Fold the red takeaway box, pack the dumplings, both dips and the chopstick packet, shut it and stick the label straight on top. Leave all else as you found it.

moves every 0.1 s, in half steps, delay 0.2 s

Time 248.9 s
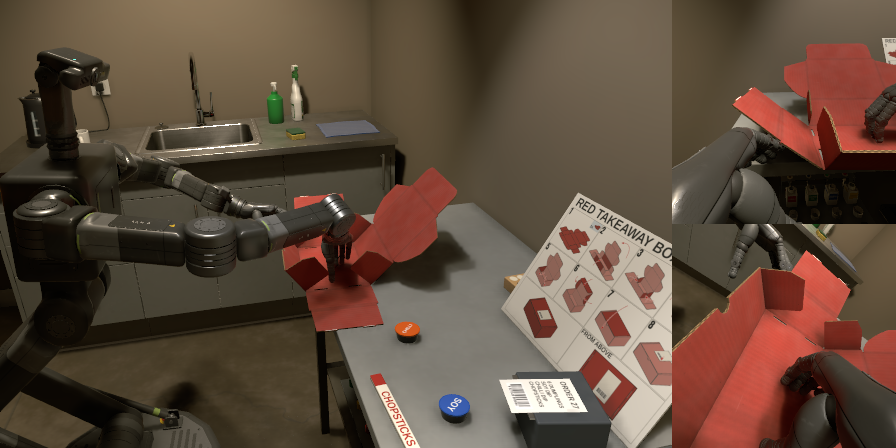C524 R493660558500600500499500600065t515507624i521587625m504587625r488589621l472591608e437606485 L456661610554572457418534454096t515509624i521397625m504397626r487396622l473400604e356633678

L451488488512498505500l499496498
L462456495512512516500
L482436499515520525500m500499500
L496424502517522529500
L501420501517524532500e539428519
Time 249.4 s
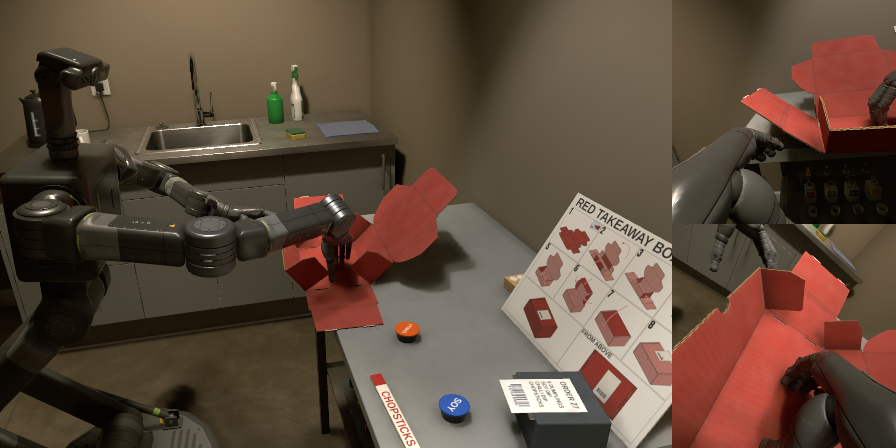C524 R493660558500600500500500600065t515507624i520587625m504587625r488589621l472591608e437606485 L447657609550580466416533457096t515512623i521395624m504394625r487393622l472396602e356631679

L504422498517524532500
L510420492517524532500
L520430472518520527500
L536440452524514522500
L552452428529508516500
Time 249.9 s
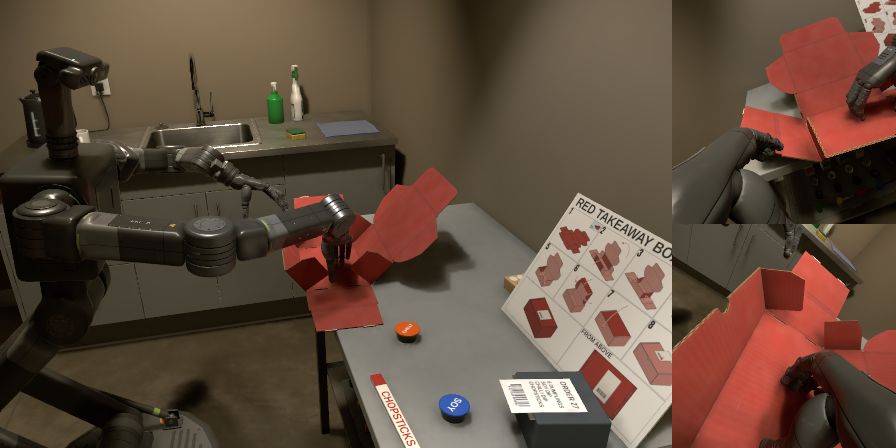C524 R493660558500600500500500600065t515507624i520587625m504587625r488589621l472591608e437606486 L448639609522594472404516478096t515513623i521395624m504394625r487393622l472396602e370619679

L564456412530502511500e655476403
L552468425524500509500
L528480460
L505496491
hold
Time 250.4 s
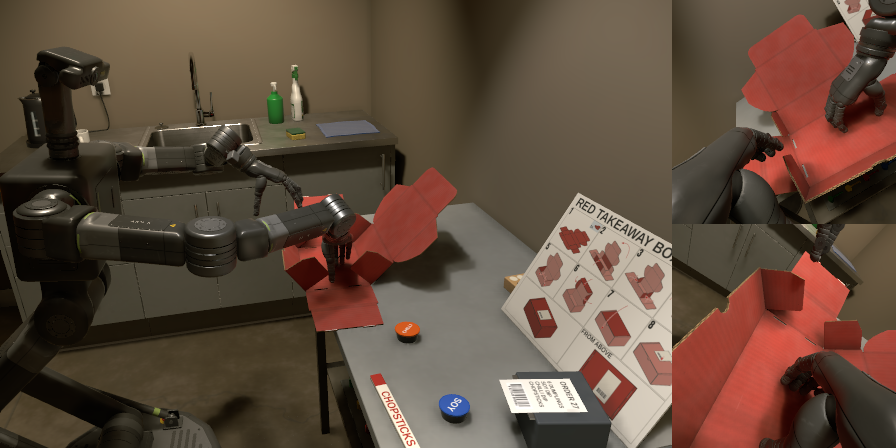C524 R493660558500600500499500600065t516507624i521588625m504588625r488589621l472591608e437606486 L459630593511599491402510483096t515513623i521395624m504394625r487393622l472396602e399614661

hold
hold
L500498497
hold
L499500499
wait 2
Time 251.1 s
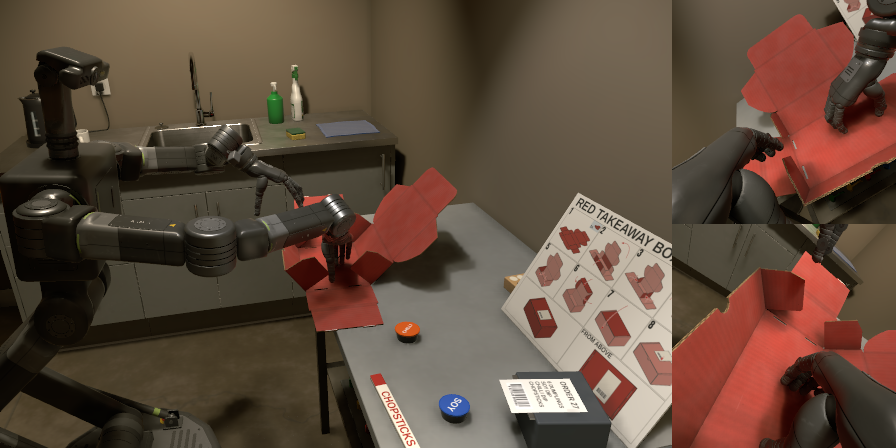C524 R493660558500600500499500600065t516507624i521587625m504587625r488589621l472591608e437606486 L459630594512599491402510483096t515513623i521395624m504394625r487393622l472396602e399615661

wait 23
L501502493
L514520461503502503500
L528542425504502504500
L535556408506502505500
L531560415504502504500
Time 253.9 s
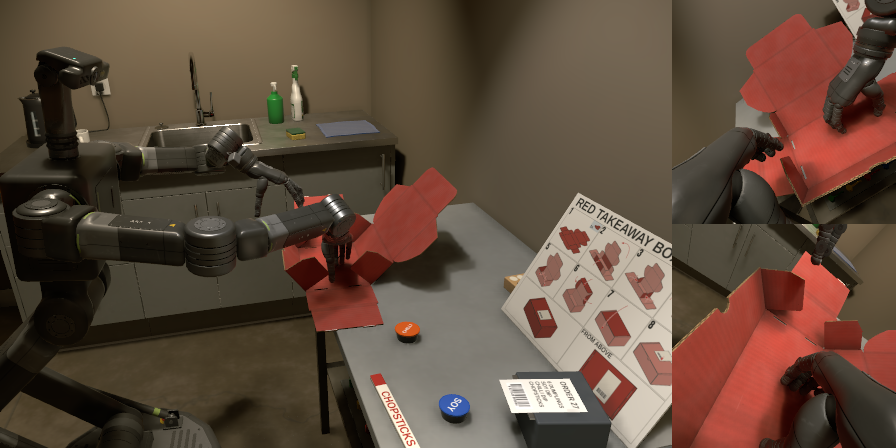C524 R493660558500600500499500600065t515507624i521587625m504587625r488589621l472591608e437606486 L461634587510599492402509484096t515513623i521395624m504394625r487393622l472396602e404617655

L521568444
L511576470e502532480
L507574490499500504500
L507558498499502510500
L516532503497502521500
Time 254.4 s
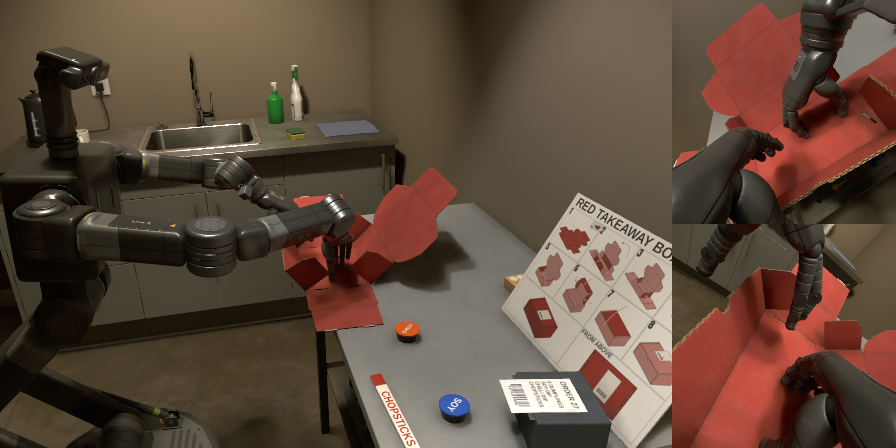C524 R493660558500600500499500600065t516507624i521588625m504588625r488589621l472591608e437606486 L466650575508600494401507485096t515513623i521395624m504394625r487393622l472396602e408624645

L526508504494502533500
L533492506493502540500
L533488506493504540500
L527494503494502533500
L521504503496502526500t500495502i500507501m500503500r500502500l500502501
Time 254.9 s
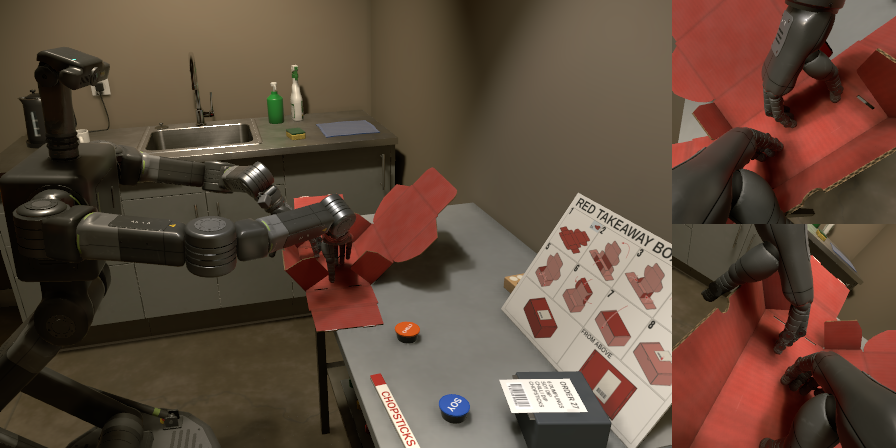C524 R493660558500600500499500600065t516507624i521587625m504587625r488589621l472591608e437606486 L470656575484598491402483487096t515513623i521395624m504394625r487393622l472396602e412622640

L520518502498500517500i500509501m500505500r500505500l500503502
L521526503499500510500m500505500
L514528502t501500500m501506500r500504500
R498516496 Lt500490502i500505501m501500501r500507500l501505502
R498498496 L499522501t500478504i500511502m501501501r500505500l501507503
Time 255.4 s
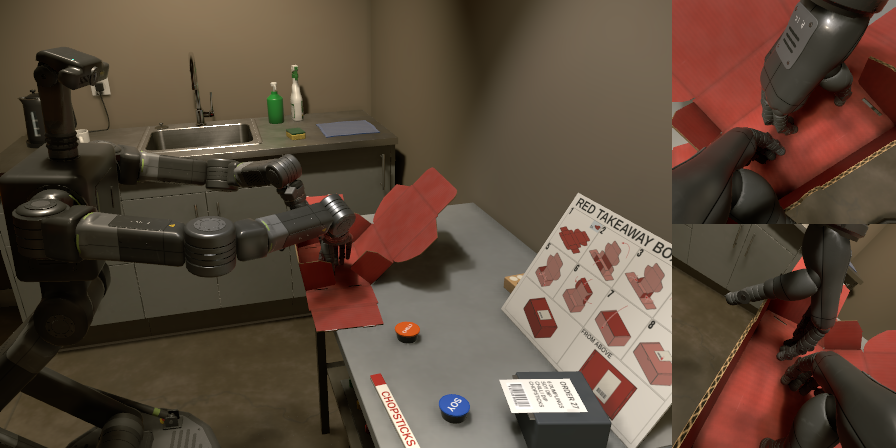C524 R493660558500600500499500600065t515508624i521588625m504588625r488589621l472591608e437606486 L476656576469594489406467489091t515510624i521404625m503404625r487400622l472398604e415620635

R500476494 Lt500477504
R501442496 Lt500488502i500509501m500502501r500502500
R501410499t500499500l501498501e501450493 Lt500497500i500504499m500500501r500506500l500505502
R500400500e503444500 Lt500503500i500498499m500499501
R501402499500502500500i500501500l500499500e500446500
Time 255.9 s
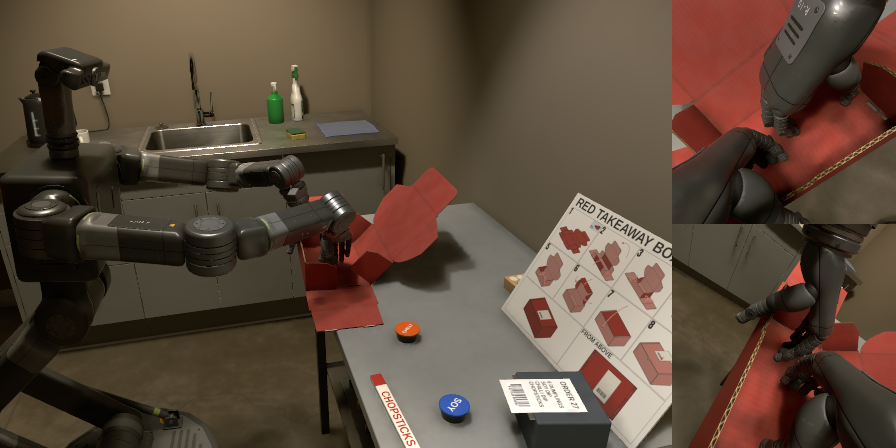C524 R493653557500600500499500600066t515507625i521587625m504588625r488589621l472591608e437601484 L477656576469594489406468489070t515496627i521414627m504407625r487406622l473405607e415620635

R501416493501508501500l500501500e501458496
R503436484500514503500t500498499i500502500m500502500r500502500l500503499e497466486 Lt500499500i500498500
R506454467499524507500l500502500 Lt500499500i500498500m500498501
R509466454499532510500t500497500i500503500m500503500r500503500l500502499
R509480446499538513500i500502500 Lt500501500i500498500
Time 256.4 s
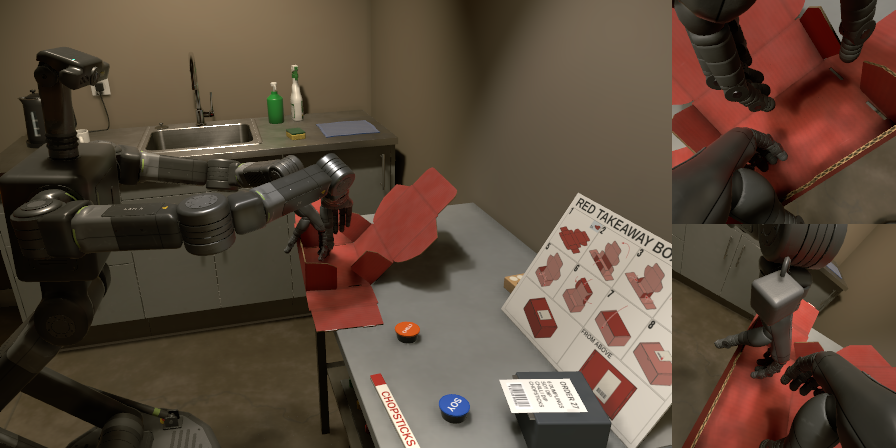C524 R494633555499600500506500600069t515505624i521589625m504589625r488590621l473591608e437591481 L477656576469594489406468489078t515502626i521411626m504408625r487411622l473410609e415620635

R507486444499540513500i500501500r500501500
R507490444499540513500t500498500i500502500m500502500r500501500l499505498 Lt500501500m500496501
R507492447499540513500t500498500r500502500 Lt501498500
R509494454499540513500t500497500i500502500m500502500l499506498e485484462 Lt501496501i500500499m500498501
R509494460499540513500i500502500m500502500r500502500 Lt501495501
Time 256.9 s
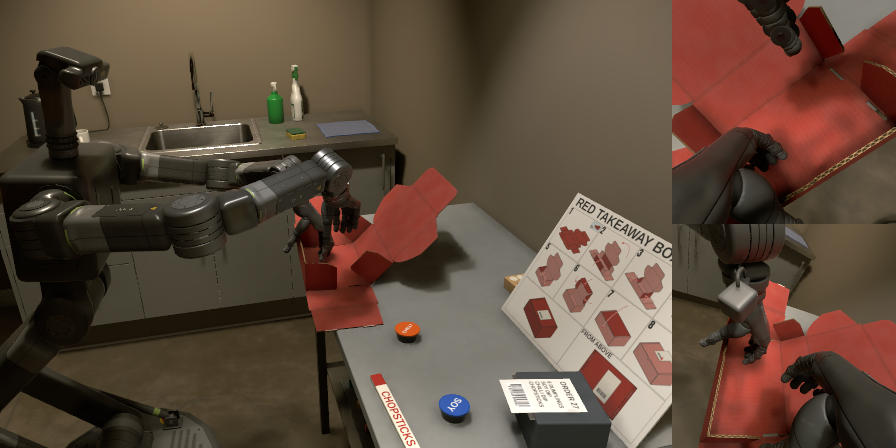C524 R495629542489599502537503593075t515502624i521592625m504592625r488592621l473590609e434589470 L477656576469594489406468489082t514506625i521410626m504408624r487411622l473410609e415620635

R512494463503538514500t500498500i500502500r500502500l500504498 Lt500497500
R515496462509534517500t500498500i500502500m500502500r500503500l500503499 Lt500498500i500499500m501497501
R520498464514532521500i500502500m500502500 Lt500501500
R521500465517530523500t500498500i500502500m500503500r500502500l499504498 Li500499500
R523500469518528522500i500502500r500502500 Lt500501500i500498500m500496501
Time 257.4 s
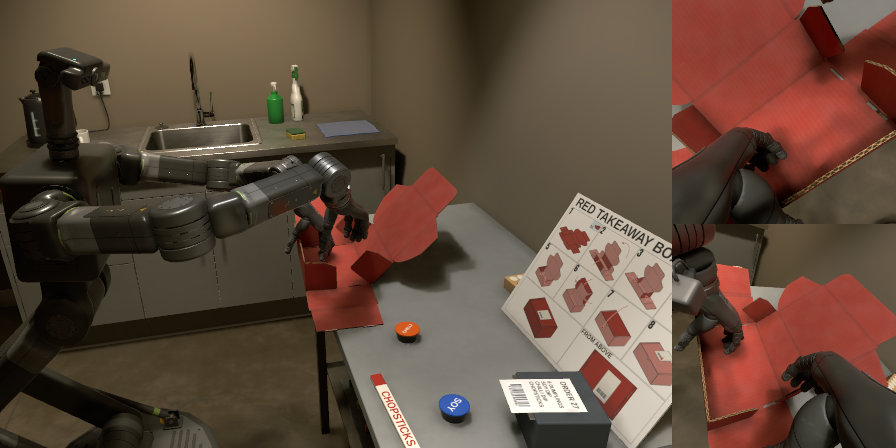C524 R498628532478597511564506576081t515498624i521595625m504595625r488596622l473595607e431587463 L477656576469594489406468489078t515503625i521410625m504409624r487411622l473410609e415620635

R524504468518530522500t500498500i500502500m500502500r500502500l500503499
R524504471518530522500t500498500i500502500m500502500r500502500 Lt500499500
R523502472518530522500t500498500i500502500r500502500l500504498
R522504476518530525500t500498500i500502500m500502500r500502500
R522504476518530525500t500498500i500502500m500502500r500502500l500502499
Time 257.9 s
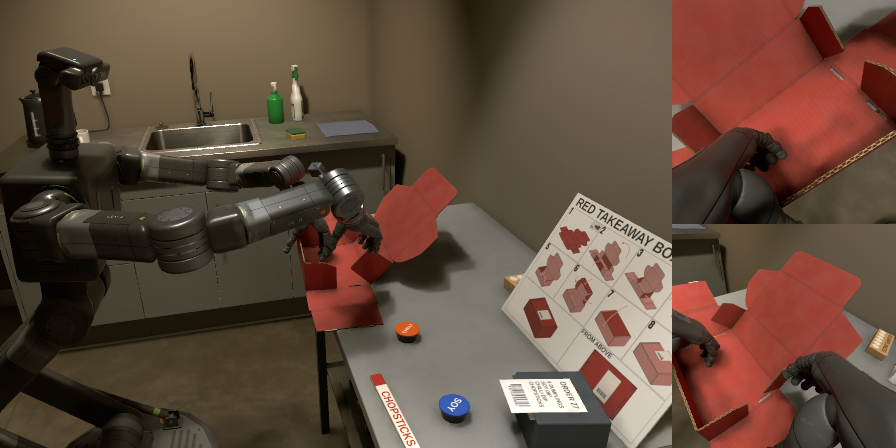C524 R503628525466588533580509559088t515495624i521598625m504598625r488599622l472598606e431592462 L477656576469594489406468489082t515506625i521409625m503408624r487411622l473410609e415620635

R520506481518530522500m500502500r500502500
R519506482518530522500t501498500i500502500m500502500r500502500l500502499e500510497
R518508486518530522500m500502500r500502500e500510497 Lt501500500
R518510489518528522500t500498500i500502500m500502500r500502500l500502499e500512500
R515514495520528523500
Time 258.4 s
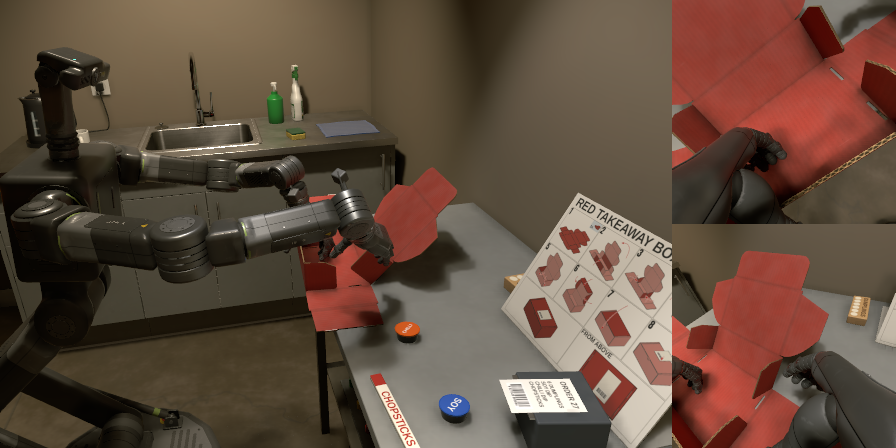C524 R509629520461572558591519537095t515492624i521602625m504601625r487602622l472601604e431595461 L477656576469595489406468489082t515506624i520409625m503408624r487411622l473410609e415620635

R516514501520528526500t500499500m500502501r500502500
R514516505520526526500m500502500
R512518511520524526500t500499500i500501500r500502500l500501500
R511520515521526524500m500501500
R511520518520526526500t500498499i500502499m500501500r500501500l500501499 Lt500499500
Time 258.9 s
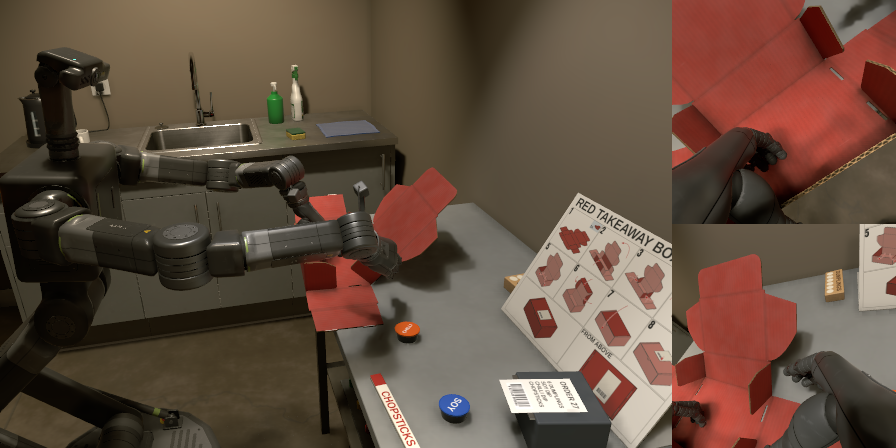C524 R513633520463554575592533522096t515491624i521603625m504604625r487604622l472603603e432600462 L477656576469595489406468489082t515506624i520410625m503408624r487411622l473410609e415620635

R509522519520526526500m500501500
R508522521520526526500m500501500r500501500l499503498
R508522521521526524500t500499500i500504499l499504498
R509520519520524523500t500499500m500501500
R505514515512516516500
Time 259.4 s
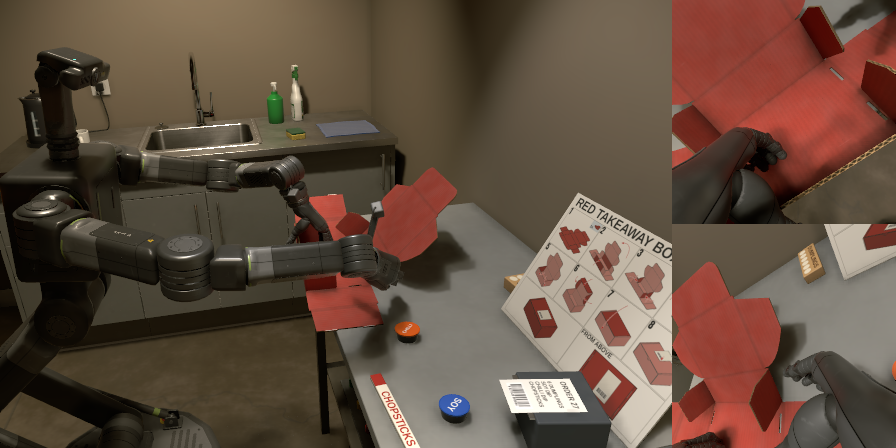C524 R516638526473530592585551508096t515488623i521602625m504605625r487606622l472602604e431606462 L477656576469595489406468489082t515506624i520410625m503408624r487411622l473410609e415620635

hold
hold
hold
hold
hold
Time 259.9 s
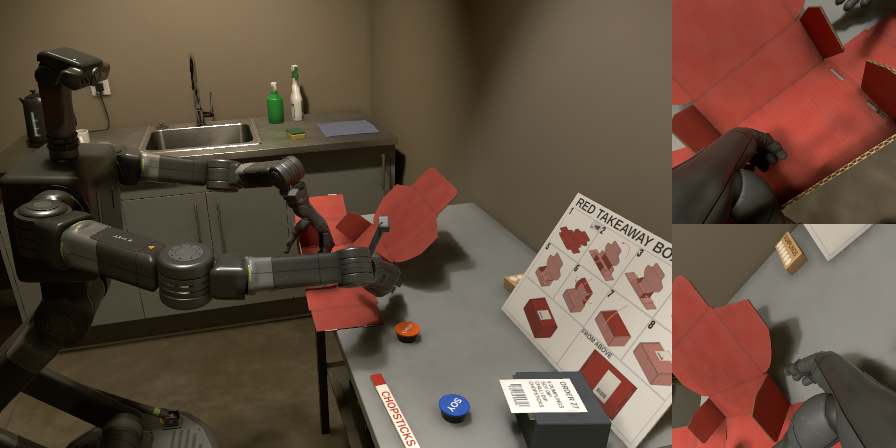C524 R517639527478523595582557505096t515488623i521605625m504606625r487607622l472605602e431608462 L477656576469595489406468489082t515506624i520410625m503408624r487411622l473410609e415620635

R497498500
hold
hold
R497498503
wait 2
Rt500499500i500503499m500501500
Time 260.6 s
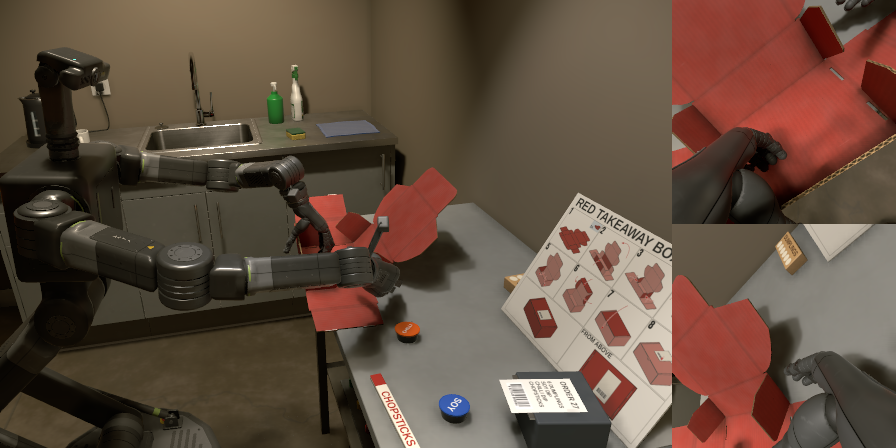C524 R517639527478523595582557505096t515488623i521605625m504606625r487607622l472605602e431608461 L477656576469595489406468489082t515506624i520410625m503408624r487411622l473410609e415620635

Rt500494498i500509496m500505498r500502499
Rt500486493i500515492m500511494r500509495l500504497
Rt502480487i500519487m500519487r500513492l500509494
Rt505483487i500518486m500519486r500520486l498516486
Rt500490490i500511490m500512490l497518484
Rt500495495i500506494m500506495r500509492
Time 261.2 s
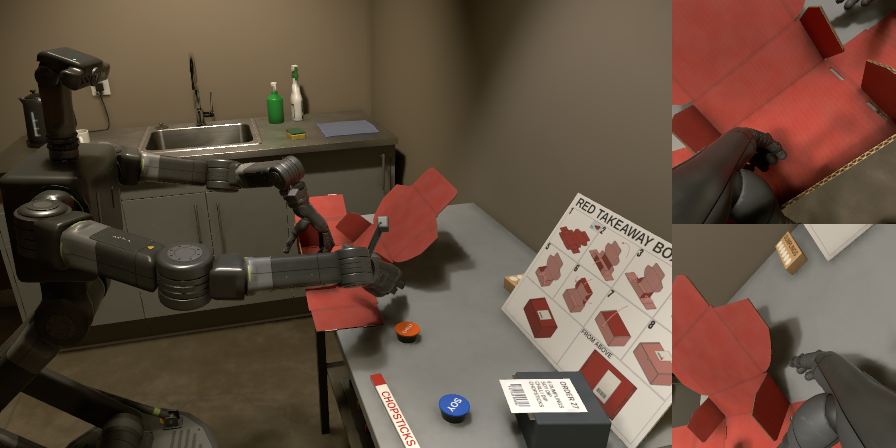C524 R517639527478523595582557505096t517468611i521624613m504624614r487620613l472612597e431608461 L477656576469595489406468489082t515506624i520410625m503408624r487411622l473410609e415620635

Rt496498498i500503497r500504496
Rt498499499l499504495
R498508520
R498528550501500499500l500502498
R494536575501502499500
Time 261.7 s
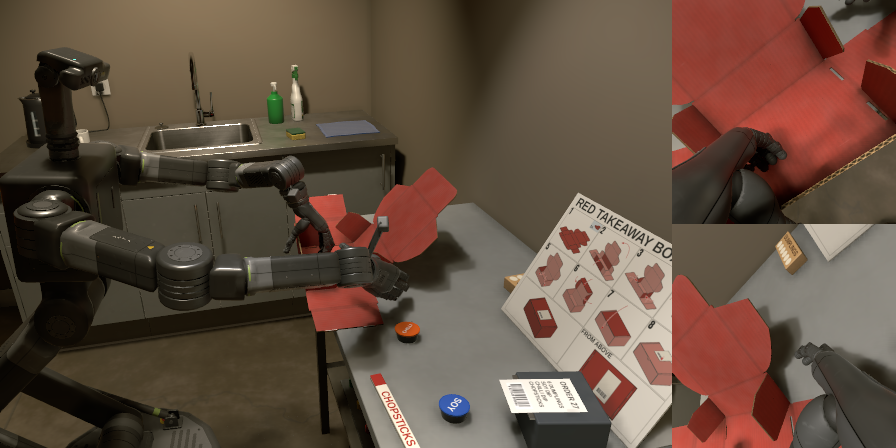C524 R517640528478523595582557505096t515464606i521630607m504630609r487631605l469624584e431608462 L477656576469595489406468489082t515506624i520410625m503408624r487411622l473410609e415620635

R491524581503502500500
R490506577503504500500
R488502573504502501500
R481502556507502493500 L493518502
R473502530510500480500
